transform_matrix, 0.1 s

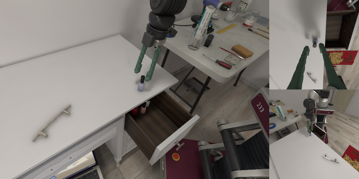R 546 -165 291, 12 3 -99, -80 59 -8, 38. Camera 562 279 671, 1 -68 -73, -99 -12 9
matrix: -0.585 -0.803 0.117 0.546 -0.806 0.591 0.028 -0.165 -0.092 -0.078 -0.993 0.291; gripper: 0.038

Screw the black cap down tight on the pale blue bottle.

matrix: -0.165 -0.985 0.055 0.546 -0.986 0.166 0.015 -0.165 -0.024 -0.052 -0.998 0.291
